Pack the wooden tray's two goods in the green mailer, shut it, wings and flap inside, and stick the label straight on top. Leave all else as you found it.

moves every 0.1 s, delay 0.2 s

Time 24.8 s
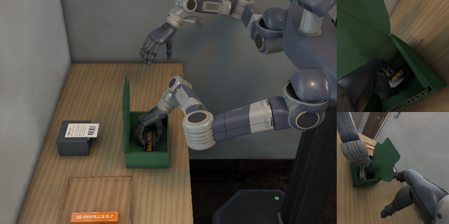C538 R493704588481597487433478429096t515488623i521606624m504606625r487607622l472604602e580681657 L485758533501595469600499502041t516482624i521427625m504426626r488431621l473430610e526695472

L503487497503499501500t500503500i500496500m500496500r500495500l500495500
L505476496505499502500t500507500i500492500m500492500r500488500l500488500
L506463493506499504500t499515500i500485500m500485500r500485501l500480498
L507455490508498505500t499517500i500482500m500482500r500483501l500480496e501483478
L507458480510494505500r500485500l500487496e504483470
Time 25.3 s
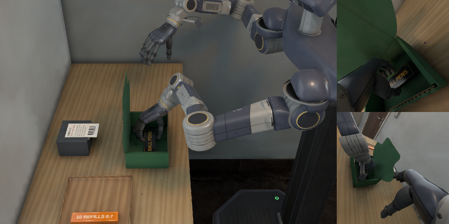C538 R493704588481597487433478429096t515488623i521606624m504606625r487607622l472604602e580681657 L486748532499597476600502503059t516491624i521416626m504416626r487419622l472416610e526692467

L507466469511491506500t500506500r500490499
L505480459511488506500
L504492454510487506500
L503498452509486506500e522509458
L503499452509486506500e526508458
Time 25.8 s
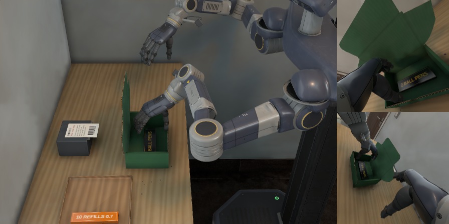C538 R493704588481597487433478429096t515488623i521606624m504606625r487607622l472604602e580681657 L489733515489599494597512522085t515503625i521404626m504403626r487403621l472403606e533689446

L502500452509486506500e529510462
L501500453509485506500e530511466
L498500456508484505500e527511473
L495501459507484504500e524510479
L491502462506484503500e518508487
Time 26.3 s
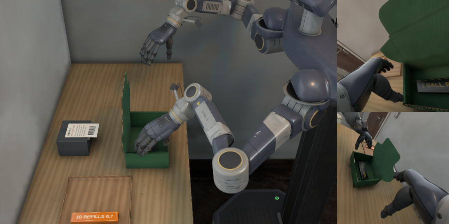C538 R493704588481597487433478429096t515488623i521606624m504606625r487607622l472604602e580681657 L489733492479598506587516547085t515503625i521404626m504403626r487403621l472403606e548695426

L487502465505483502500e511507493
L483503469504483501500e503506500
L480504473503482501500e496504505
L478504476502482500500e491502508
L477504477502482499500e488502511
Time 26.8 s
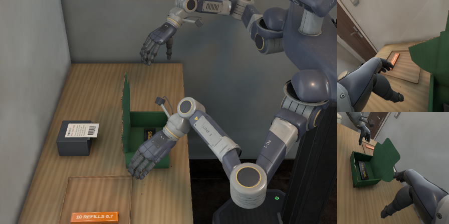C538 R493704588481597488433478429096t515488623i521606624m504606625r487607622l472604602e580681657 L480735472472596508564513576085t515503625i521404626m504403626r487403621l472403606e554698423

L476504478502482499500e486501513
L476504478502482499500e485499514
L476504478502482499500e485498515
L476504478502483499500e485498516
L476504478502483500500e484498518
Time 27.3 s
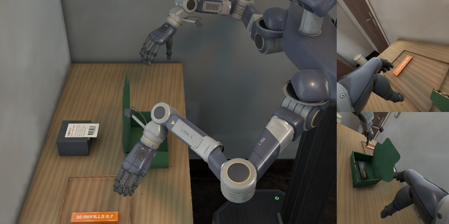C538 R493704588481597488433478429096t515488623i521606624m504606625r487607622l472604602e580681657 L468737460473596503538508592085t515503625i521404626m504403626r487403621l472403606e546698429

L476504478502482500500e483496520
L478503480502483499500
L480502482502486499500
L485502485501489500500
L490501489500492501500
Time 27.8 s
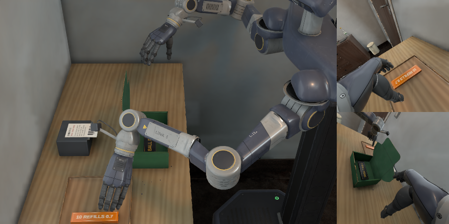C538 R493704588481597488433478429096t515488623i521606624m504606625r487607622l472604602e580681657 L454739449475597499506503600085t515503625i521404626m504403626r487403621l472403606e537696440

L496500494500496501500
hold
L501499500500500500500
hold
hold
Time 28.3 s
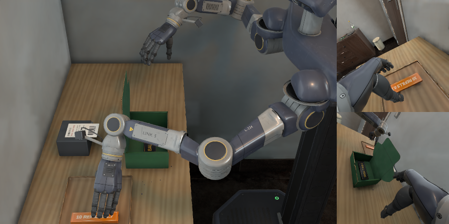C538 R493704588481597488433478429096t515488623i521606624m504606625r487607622l472604602e580681657 L450740445475597497497502600085t515503625i521404626m504403626r487403621l472403606e535695444

hold
hold
L502500500
hold
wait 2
L498509500500499500500t500496500i500504500m500504500r500505500l500514503
